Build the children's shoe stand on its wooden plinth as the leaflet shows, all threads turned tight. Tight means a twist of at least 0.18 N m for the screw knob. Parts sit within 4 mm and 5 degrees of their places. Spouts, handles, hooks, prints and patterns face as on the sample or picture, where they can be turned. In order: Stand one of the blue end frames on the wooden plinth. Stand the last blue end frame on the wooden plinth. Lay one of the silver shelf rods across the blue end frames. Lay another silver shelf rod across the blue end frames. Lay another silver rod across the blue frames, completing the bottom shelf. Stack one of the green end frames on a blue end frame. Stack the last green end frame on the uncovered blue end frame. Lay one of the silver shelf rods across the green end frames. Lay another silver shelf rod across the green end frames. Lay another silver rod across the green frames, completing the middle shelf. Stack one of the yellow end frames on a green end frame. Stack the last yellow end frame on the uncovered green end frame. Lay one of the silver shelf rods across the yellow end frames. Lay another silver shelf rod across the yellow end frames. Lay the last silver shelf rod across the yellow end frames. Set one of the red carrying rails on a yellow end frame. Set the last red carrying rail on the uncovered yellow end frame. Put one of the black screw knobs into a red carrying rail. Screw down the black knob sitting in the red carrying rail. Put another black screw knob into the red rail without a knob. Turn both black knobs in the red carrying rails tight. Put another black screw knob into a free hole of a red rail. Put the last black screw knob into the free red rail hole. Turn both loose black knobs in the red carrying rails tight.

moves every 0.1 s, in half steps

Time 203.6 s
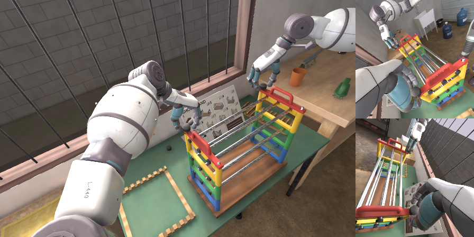C542 R585625430508600502401508488034t521530653i534584655m509585654e711586403 L493626376492600495415490448034t521470653i534415655m509416654e456574259

R499502498499408498500 L498500501502410499500
R500500500499414498500 L498498501503414501500m500499500
R500498500499418498500 L498498501503418501500
R501500497499420498500 L500498500504420500500e499478470
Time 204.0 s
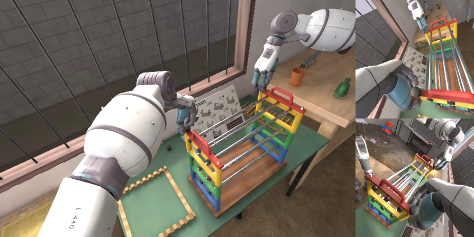C542 R585625430505600507427508433034t521530653i534585655m510585654e698589407 L492626377496600491462490408034t521469653i534415655m509415654e454570248

R501500497499420498500t500501500 L500498500504422500500i500502500
R500498500499438498500t500505500i500496500m500497500 L500498500503438501500t500496500i500506500m500504500
R500500500498464496500t500506500i500495500m500495500 L500500500502464499500t500495500i500507500m500505500
R500500500500486496500t500505500i500495500 L500500500500486500500t500499500i499507499m500505500
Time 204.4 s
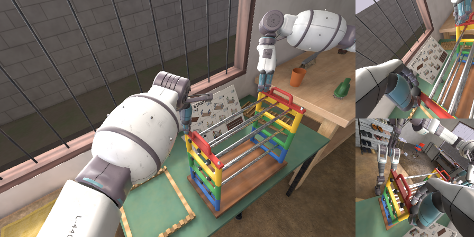C542 R585625430502600508462508408028t522534653i534582655m510582654e688590410 L492625377501600492503492400028t521467653i534420655m509418654e454568246

R500500500501496497500t500499500i500495500m500499500 Lt500501500i499502499m500505500
Ri500495500m499501500 Lm500505500
Ri500495500 L500500500m500505500
Rt500505499i499499500m500498500 Lt501496500i500501500m500500499
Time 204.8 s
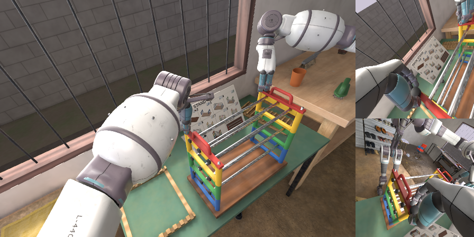C542 R585625430503600508463509407026t522532654i534577655m509582655e687590410 L492625377500600492505491400027t521469653i533421654m509422655e454568246

Rt500510498i499499499m500496499 Lt501491498i500504499m500502498
Rt500508498m500497499 Lt501488497i500505499m500503498
Ri500498499 Li499505499m500504499
Rt500507499i500497499m500497499 Lt501492498
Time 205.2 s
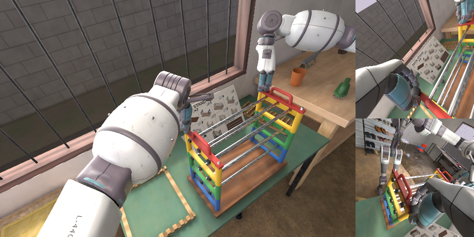C542 R585625430503600508463509407024t522535653i534578655m509581654e687590410 L492625377500600492505492400024t521466653i534421655m509422654e454568246

R499500498500518500500t500508499i499496499m500496499 L500500500500518500500
R499500498500548500500 L502502499500548500500
R500502500500572500500t501509498i499496499e561498485 L502502499500570500500e501508506
R500502500501580502500 L504502498500578500500t501491498
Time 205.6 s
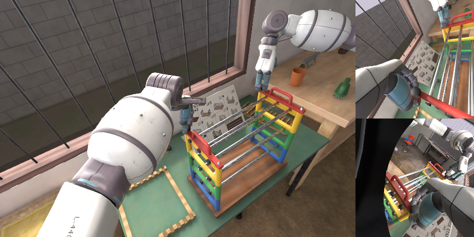C542 R585625430506600507438509422023t521536653i533577655m509581654e693590408 L492625376498600492476492403024t521466653i533422655m509422654e454569246

R498502501501580502500t501510497i500495498m500495498 L502502499500580500500t501489498i499506498m499505498
R498502501499584503500t501511497i499494498m500494498e568492480 L502504499499584498500t501488498i499507498
R499502503499590503500 L502502499497590499500m500505498
R499500503502592504500 L502502499498592501500e508512567
